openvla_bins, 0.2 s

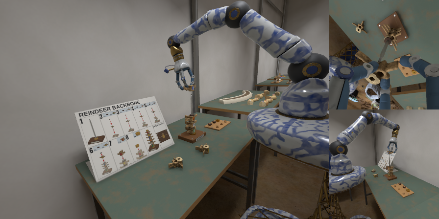R 129 -134 841, 31 95 8, 32 -18 93, 36, tips 0 -20 146, 34 20 147, -16 12 148. Base. Camera 1168, -8 -96 -26

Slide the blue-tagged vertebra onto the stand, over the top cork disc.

129 138 130 128 128 127 39 128 128 128 128 128 128 128 128 128 128 128 128
